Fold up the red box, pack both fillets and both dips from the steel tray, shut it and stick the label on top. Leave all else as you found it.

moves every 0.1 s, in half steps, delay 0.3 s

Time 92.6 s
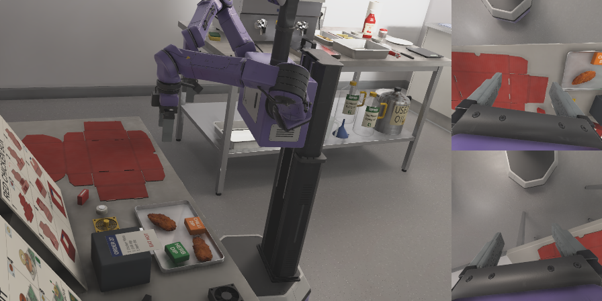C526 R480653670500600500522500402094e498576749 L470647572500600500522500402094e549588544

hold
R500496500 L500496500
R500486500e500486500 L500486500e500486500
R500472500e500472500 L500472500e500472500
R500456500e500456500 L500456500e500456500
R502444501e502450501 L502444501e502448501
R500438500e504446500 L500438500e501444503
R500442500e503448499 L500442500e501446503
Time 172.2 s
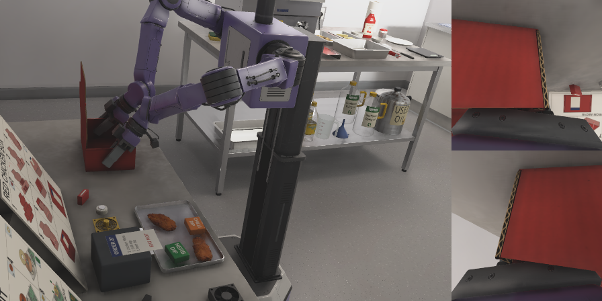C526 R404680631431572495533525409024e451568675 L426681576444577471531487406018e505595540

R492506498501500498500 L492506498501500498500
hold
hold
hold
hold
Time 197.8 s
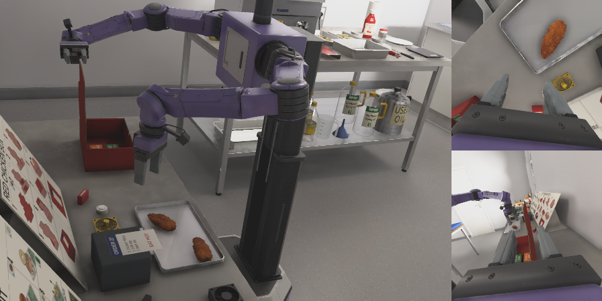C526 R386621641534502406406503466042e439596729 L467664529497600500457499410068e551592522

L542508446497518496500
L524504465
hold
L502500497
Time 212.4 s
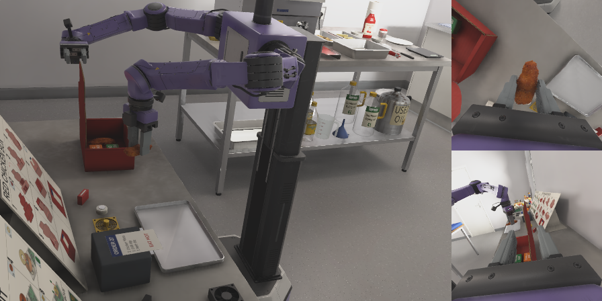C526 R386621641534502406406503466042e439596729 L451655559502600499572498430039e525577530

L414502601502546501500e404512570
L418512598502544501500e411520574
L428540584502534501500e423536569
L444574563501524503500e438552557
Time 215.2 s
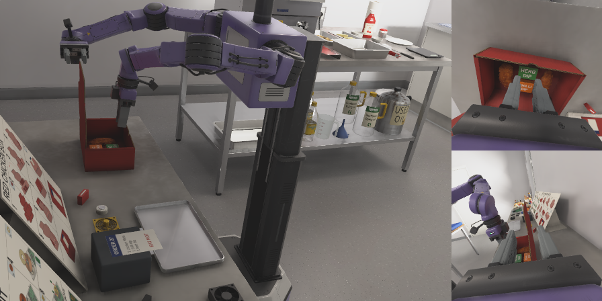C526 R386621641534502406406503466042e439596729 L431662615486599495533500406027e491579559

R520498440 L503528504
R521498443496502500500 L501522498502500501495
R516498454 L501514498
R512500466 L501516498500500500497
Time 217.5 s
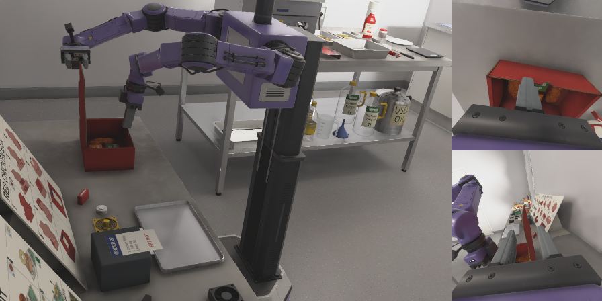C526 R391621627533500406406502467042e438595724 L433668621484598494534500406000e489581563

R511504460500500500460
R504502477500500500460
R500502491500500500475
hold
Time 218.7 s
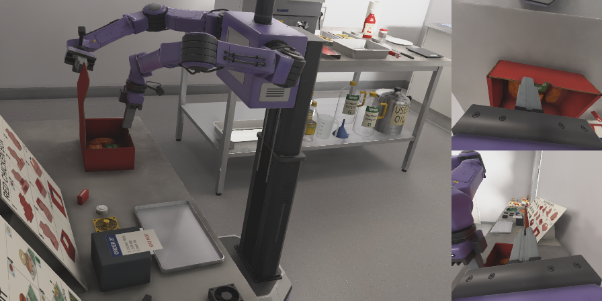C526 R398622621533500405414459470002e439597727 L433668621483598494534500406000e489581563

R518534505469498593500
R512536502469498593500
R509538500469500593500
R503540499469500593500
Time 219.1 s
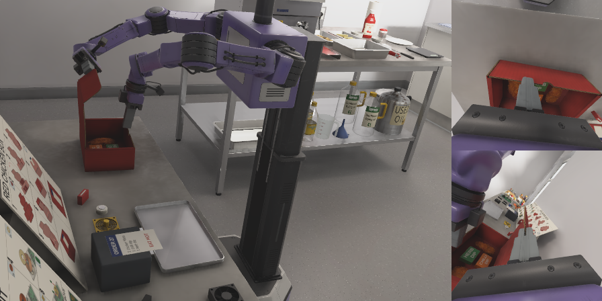C526 R402626623532500405451414483002e440601731 L433668621483598494534500406000e489581563

R499540497470500591500
R491540495470500591500
R488538493470500591500
R483536493470500591500
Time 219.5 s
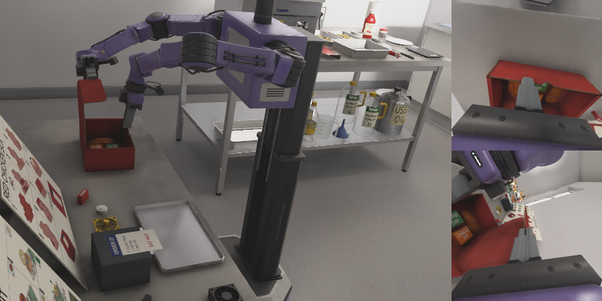C526 R404633623533499406505400503002e441606732 L433668621483598494534500406000e489581563

R480534491472502587500e504536477
R478530490473502581500
R478524490476502571500
R483516493483502548500
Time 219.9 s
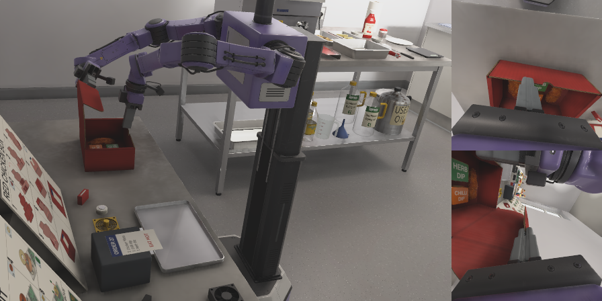C526 R402639623534499406556420521002e441612728 L433668621483598494534500406000e489581563

R491508495495502518500
R503496499510502474500
R514486503523502435500
R520476505531500412500
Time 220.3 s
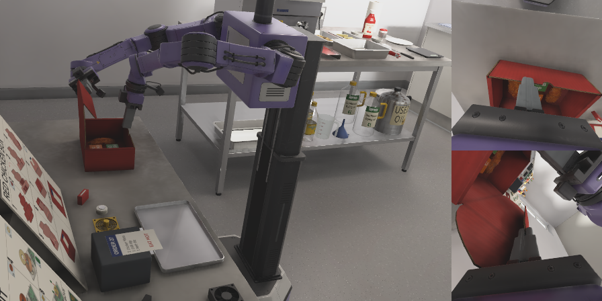C526 R399641622534500406578445528002e442616725 L433668621483598494534500406000e488580563

R518472505533500404500
R512468502533498404500
R506466501533498404500
R503466499531498407500
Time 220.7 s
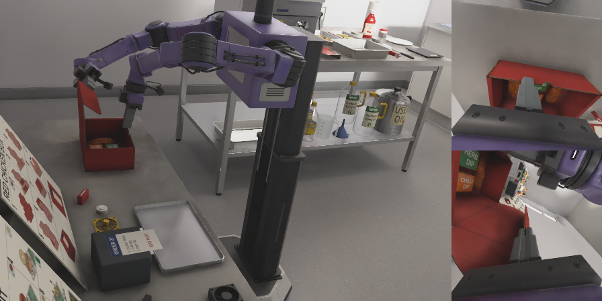C526 R402637623532500405546412516002e442611730 L433668621484598494534500406000e488581563

R499470497529498415524 L502510497501504498500
R497480498518498444500 L512474486503524504500e524492461
R494490503508498473500 L525434468507544508500e551478425
R481498538 L529410436508560514500e581478392
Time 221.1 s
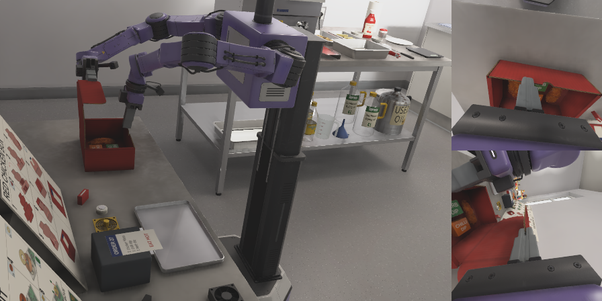C526 R404631623532500405490401496013e441604732 L433668621483598494533500406000e489581563

R470498570500498504518 L532414410508564514500e601492380
R466500573501488523500 L531432391507564513500e613512384
R471502548504476546500 L525440386507564513500e623522395
R479504521506466563500 L522446382508564511500e626530410
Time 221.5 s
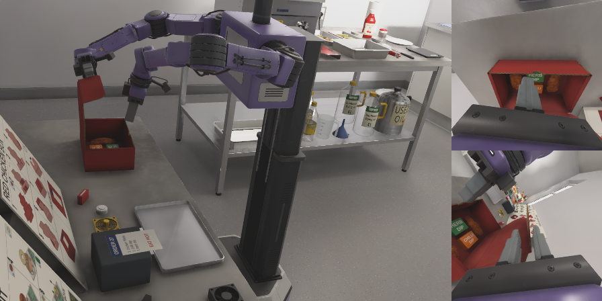C526 R401630628533500406479403492044e441603734 L438656611477597504503505400000e500578547

R485504510507462570500 L523446377509564512500
R489502508507460573500 L523446377509564512500
R488500509507460573500 L512446381508564514540
R487502511506462572500 L477454393508564514540
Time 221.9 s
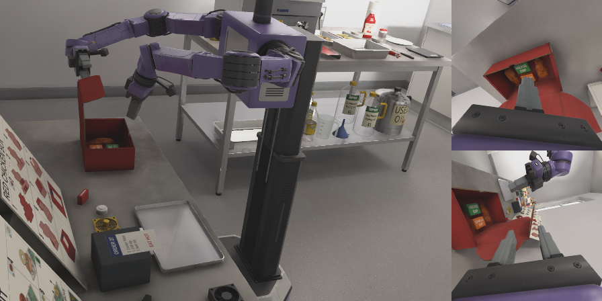C526 R396631635546516413512401489044e439600727 L442646591474595519464508407000e522582530

R482504511506462572500 L438462406508564514539e485518503
R482504508506462572500 L406474418507564513500e434520520
R480504507508462571500e497470480 L393478424507562513500
R482504508508462571500 L395484434507558513500
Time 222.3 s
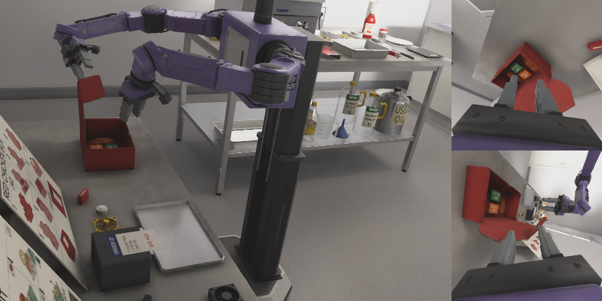C526 R394631637553541426556417494044e437595718 L440637572476591534431508429045e532585526

R486504508508462571500 L405490445507552513500
R486502508506462572500 L428506469504536509500
R486504508507462570500 L450522491502518505500
R483506509507462570500 L475526504
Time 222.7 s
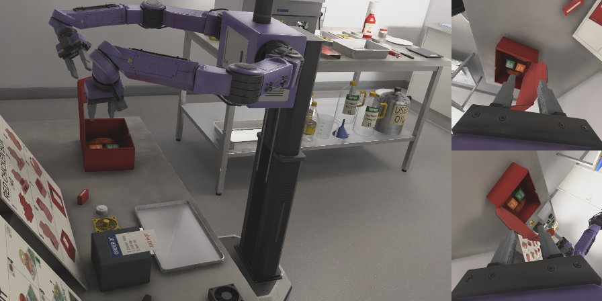C526 R391632638545566440586449508044e437589716 L421634559484588546409505459045e514589534

R485508506506464567500
R488520498503476548500
R490530492 L501500498499500502500
R492528493502498505500
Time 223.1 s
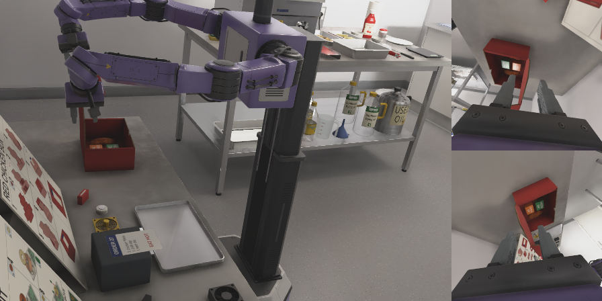C526 R388633640525584451595488528044e438584721 L415638558487587548406504467045e506591539

R496518495
hold
hold
hold
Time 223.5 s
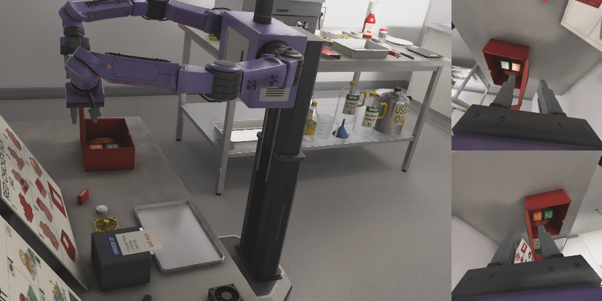C526 R386637638518586453594498533044e438584721 L415638558486587548406503467045e506591539

R502498501
hold
hold
R503498502
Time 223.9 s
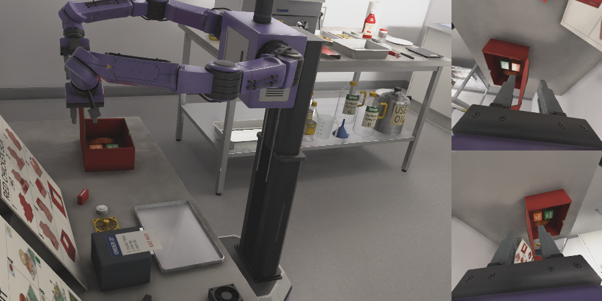C526 R387637638518586453594498533044e438584721 L415638558486587548406503467045e506591539

hold
hold
hold
hold
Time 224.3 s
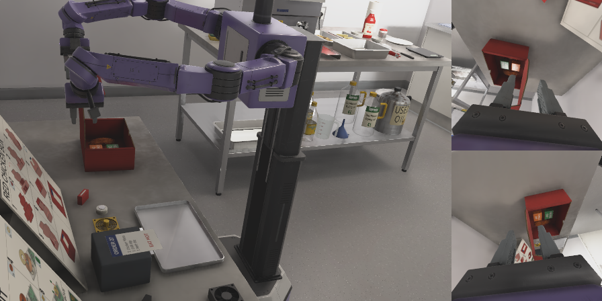C526 R387637639519586453594498533044e438584722 L415638558486587548406503467045e506591539

Re499510502
Re496530503
R500500500e496538503
Re498544503
Re497544501
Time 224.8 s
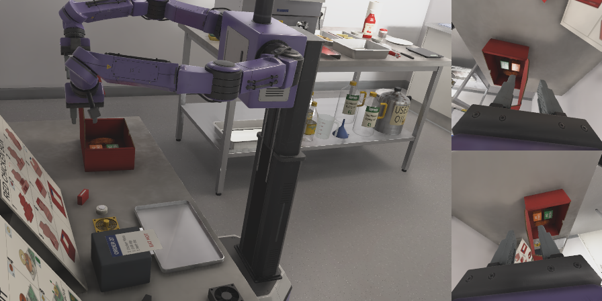C526 R387637639519586453594498533044e438586722 L415638558486587548406503467045e506591539

Re498548499 Le498502499
Re500546496
hold
hold
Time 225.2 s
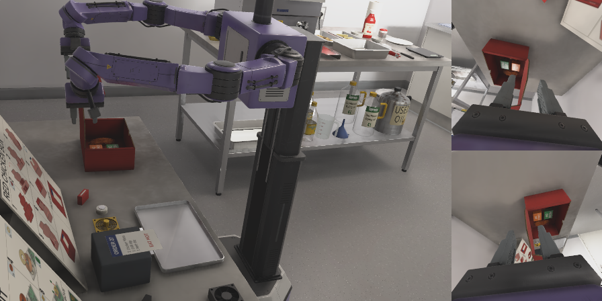C526 R387637639519586453594498533044e438594722 L415638558486587548406503467045e506591539

hold
hold
R506518490 L498518512
R509536480 L493536521
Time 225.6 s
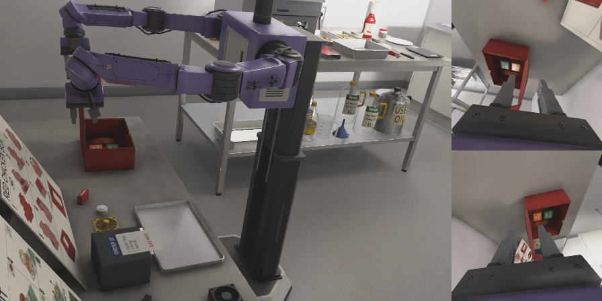C526 R387637639519586453594498533044e438597722 L415638558486587548406503467045e506591539

R509546475 L493546526
R507536479500502500460 L492538518500500500460
R505522487500502500460 L496524511500500500460
R505510496500500500463 L499510506500500500470
hold
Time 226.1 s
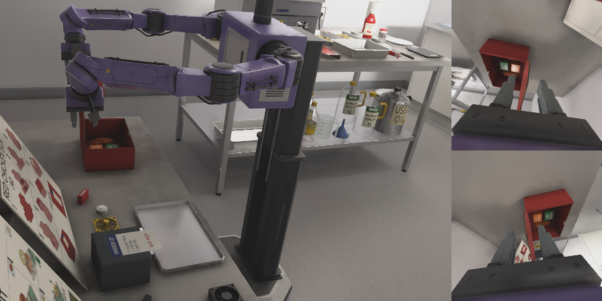C526 R388643635519586453594498533044e438600720 L414643561486587548406503467044e505593540

R500500500500504500500 L501500503500496500500
R509500500499526502500 L509500505500474500500
R521500503501550503500e513502567 L517500510499450502500
R532500504500568504500 L527500517498432503500e585486442
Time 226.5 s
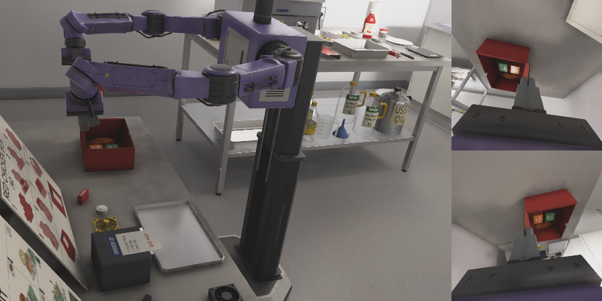C526 R389645634518587453594497533002e438600720 L414645562486587548406503467003e505594540

R539502504497574505500 L531502522497426505500
R538502498496576507500 L529502526498424508500
R538504494495574509500 L527504526498426508500
R539506492493574508500e509484528 L527506529499426511500e541474484
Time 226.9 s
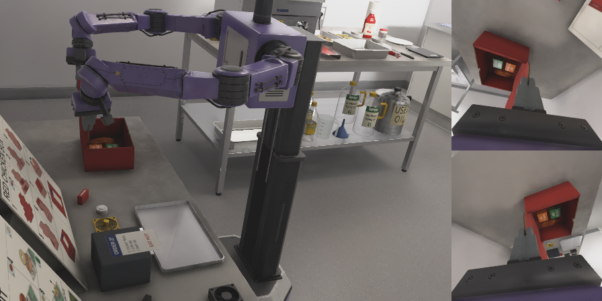C526 R392644635502587450600499503002e440599732 L417645564471587540420501440003e517591532

R540508490492574510500e503492511 L526508531500428512500e528478491
R539510487490574510500e497498494 L524510534500426516500e514484496
R538512485488572514500e490502476 L522512535502428517500e494492503
R535514483485572515500e486508460 L518514538503428523500e476502510
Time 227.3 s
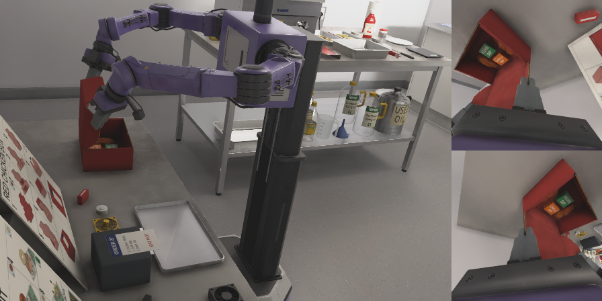C526 R399645635474584453590504457002e443596739 L422646569451585520456495410003e527586528

R536516481481572517500e481516444 L516516537505430524500e458510518
R532518479477572517500e480524429 L512518536507428529500e442516525
R532520479474566522500e483534424 L511522534508434532500e438526529
R529530489473544533500 L516530525500454541500
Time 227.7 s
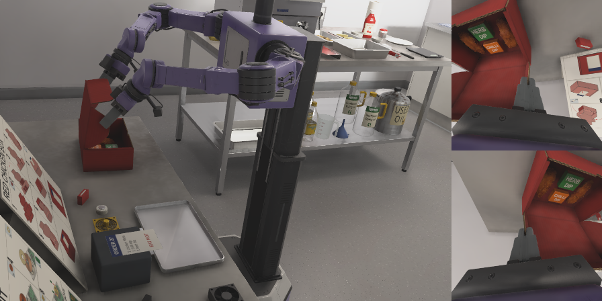C526 R406647632447577464561506421003e441597734 L426647575437577495501494400003e524586529

R531538499476520544500 L524538518491478550500
R530544508480504553500 L528544511481496554500
R527546508482502552500 L526546510480500553500
R522546505482500552500 L521546507481500551500
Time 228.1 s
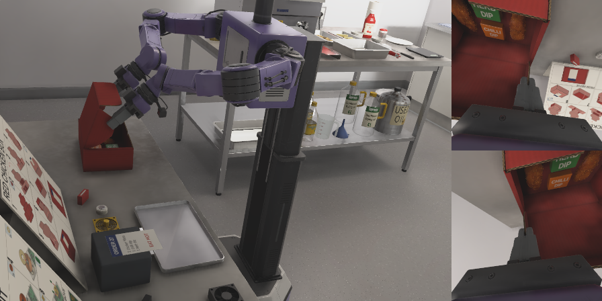C526 R412651629424561476529498404002e439604724 L428651581427562472537501407003e516592532

R516544504485500547500 L517544507484500546500e469550526
R511530504490500534500 L511530504489500533500e468522525
R508514502496500516516 L505516503e474500518
R510502503
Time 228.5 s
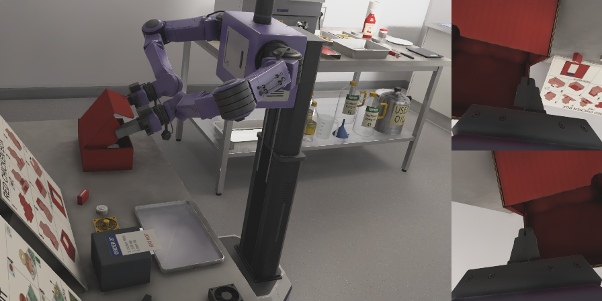C526 R416659631409531471529496404002e441615721 L433659582412532466537503407003e514604535

R518496505
R535492511
R550488517
R554488523
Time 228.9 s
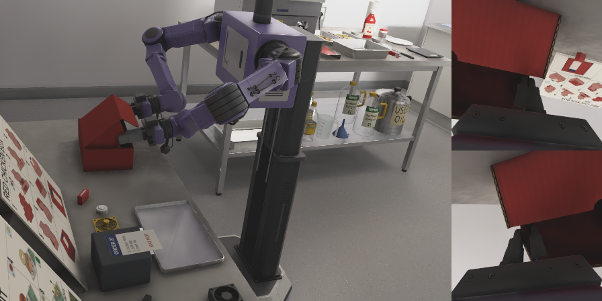C526 R418661631407520470529495405018e442618720 L434662583409521465537504407003e510604537

R544488532
R519492552
R490494568501500498500
R444488556508500482500
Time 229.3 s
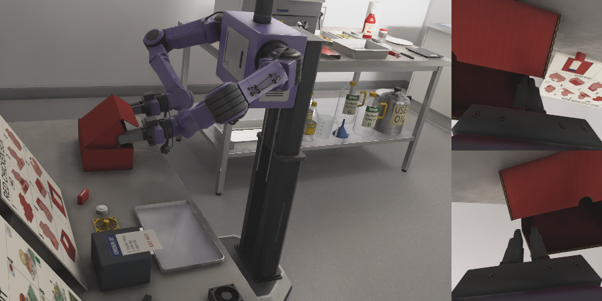C526 R427659634407521470530496405018e443621723 L434662583409521465536504407003e510604537

R407474526515498460500e489398560
R395456499522498444500
R404444488524496436500
R427432482526496430500
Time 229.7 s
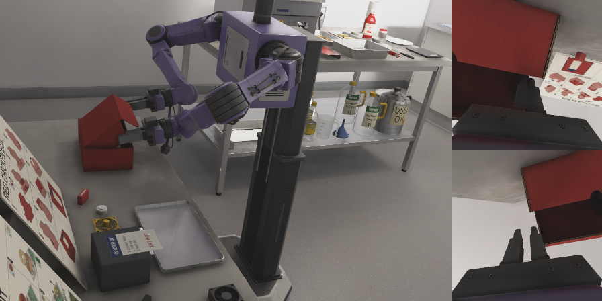C526 R423658644408527471529496404018e443610734 L434662583409521465537504407003e510605537

R449426476528494426500
R476428468530490425500e488426464
R497434460531480432540
R516452459531458449540
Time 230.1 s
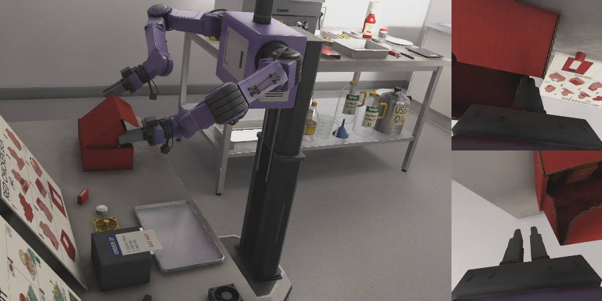C526 R407648643426563476530499405018e441592736 L434662583409521465537503407003e510605537

R528470458529438468540
R536488460529422482529e492502468
R539496462527418488500e492510466
R539500462526418487500e491512458
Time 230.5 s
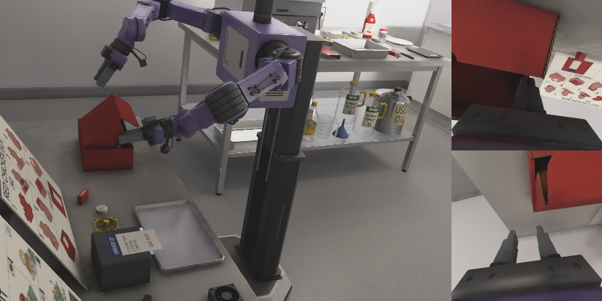C526 R406637636459589482546503411062e439583728 L434662583409521465536503407003e510604537

R539500462526418487500e492506457
R538500464526418487500e493504448
R541500463525418489500e494504442
R541502463526418490500e496506434
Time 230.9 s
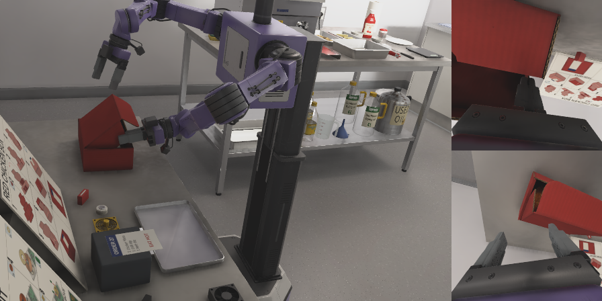C526 R413636629476595481583510445082e438585721 L434662583409521465537503407003e510605537

R541504463525420489500e498510430
R538514464525424489500e501510425
R536528468522432489500e503518433
R528550474516454493500e503528449
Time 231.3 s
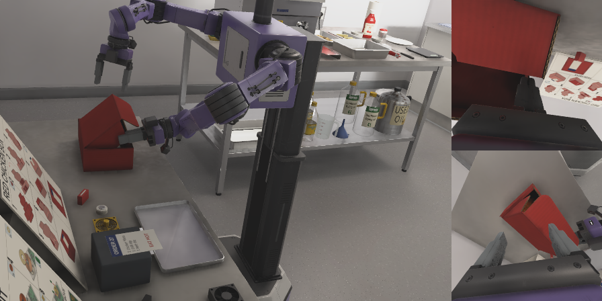C526 R419636623490599487599509488082e437585713 L434662583409521465537503407003e510605537

R519566483e501536469
R507566492e500536488
R502552497
R500530500
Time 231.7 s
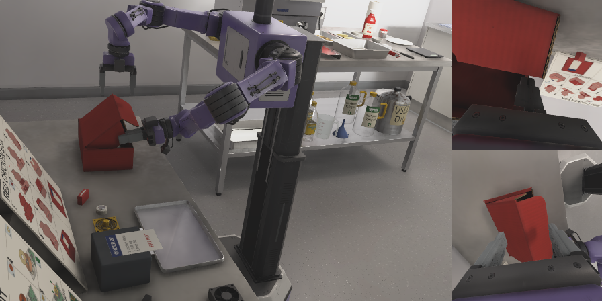C526 R426642617500600500595500532082e437590700 L434662583409521465536503407003e510604537

hold
hold
hold
L506498501500500500516
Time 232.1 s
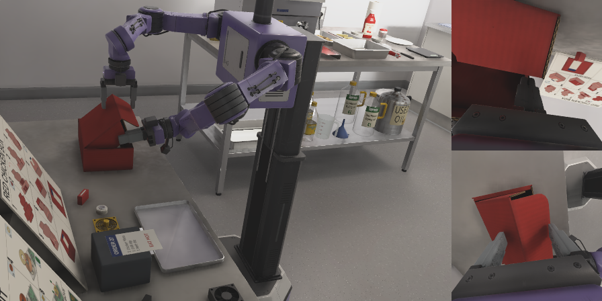C526 R427650616500600500595500532082e437594700 L434662583409521465537504407003e510605537

L516496504
L536492513
L551488519
L559486517
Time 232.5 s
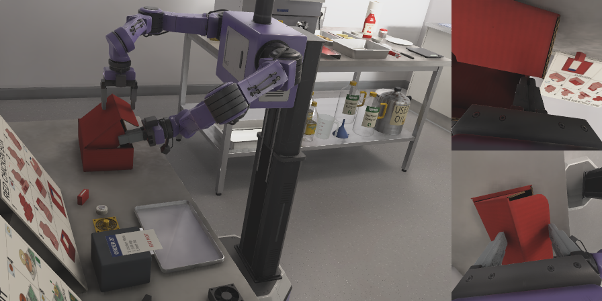C526 R427650616500600500595500532082e437594700 L435662583409521465536503407019e511605537

L555486503500500500500
L547492473e526472478
R500502500500500500489 L537494438502498497500e523428476
R497510501500498500500 L518492407510484478500e532402472
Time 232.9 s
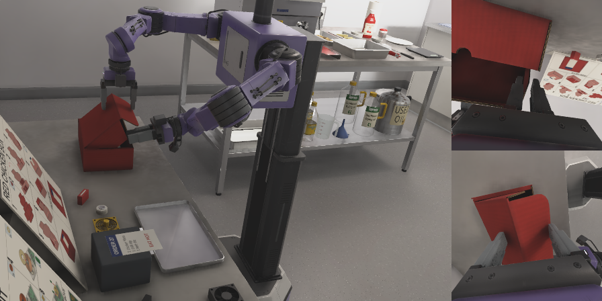C526 R427650616500600500595500532083e437594700 L443660586409521465536503407019e515607535

R496518500500498500480 L500486390520468456500e551396471
R495524502 L490482382529456440500
R494522499499500502490 L492480383532454438500
R492520498498500508500 L502484382536464447500
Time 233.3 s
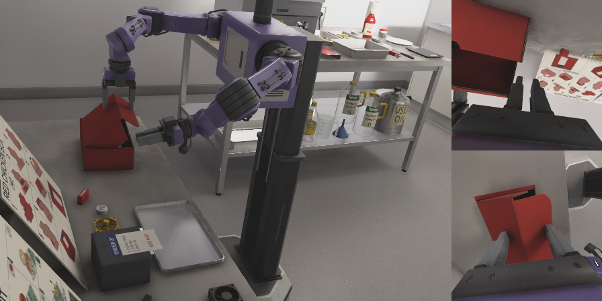C526 R426650616500600500595500532072e437594700 L449659577410525464538504408019e518597531

R490514497495500518492 L512486381541476463500
R489510496493500526500 L524490378544486479500
R489506496490500526493e497504517 L536492378545490489500
R489504496492500523500e498506515 L542494379543492492500
